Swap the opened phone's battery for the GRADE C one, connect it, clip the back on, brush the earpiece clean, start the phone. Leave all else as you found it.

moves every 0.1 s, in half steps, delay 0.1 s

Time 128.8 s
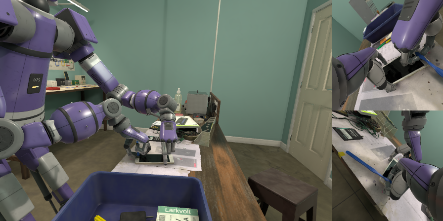C512 R477583409500600500597500524000t518537606i518559607m506545562r490543556e404544346 L503581410500600499489501599048t515496624i515411625m506455563r490457555e441531474

R500478496
R500456500 Lt501491500
R500442502
R500458502t499507497
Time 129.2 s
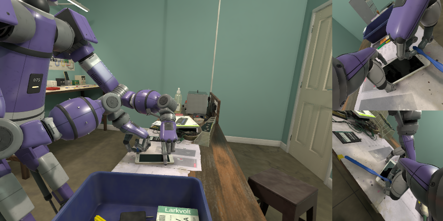C512 R476576408500600500597500524000t518537606i518559607m506545562r490543556e404544345 L503581410500600499489501599048t515496624i515411625m506455563r490457555e441531474

hold
hold
hold
R498480486508498497500e499496476 L500494500t500496500i500504500
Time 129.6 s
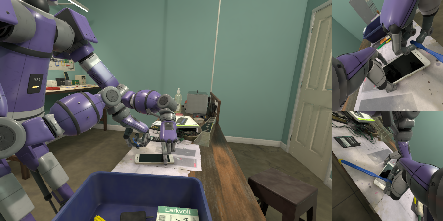C512 R476573408500600500597500524000t517537606i518559608m506545562r490543556e406543346 L503581410500600499489501599048t515496624i515411625m506455563r490457555e441531474

R497458474516498496500 L500486500t500499500i500500501
R496450468520498496500 L500474500t500501500i500499501
R494452470520498496500 L500462500t500503501i500497501
R497454472520498496500 L501442508t500507500i500493500m500501504r500501504
